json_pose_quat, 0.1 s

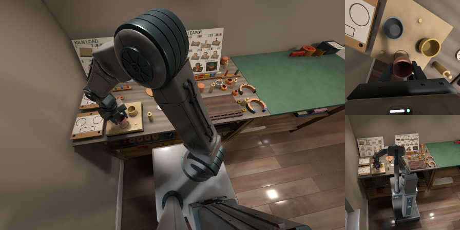R 338 366 942, 0 -1 -100, 51 -86 1, 51. Base. Camera -9 140 1493, 51 -9 -86, -17 -99 0
{"arm": {"position": [0.338, 0.366, 0.942], "rotation": [0.005, 0.964, 0.266, -0.003], "gripper": 0.051}, "base": [0.000, 0.000, 0.000]}

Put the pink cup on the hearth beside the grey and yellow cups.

{"arm": {"position": [0.338, 0.371, 0.924], "rotation": [0.002, 0.964, 0.266, -0.001], "gripper": 0.046}}
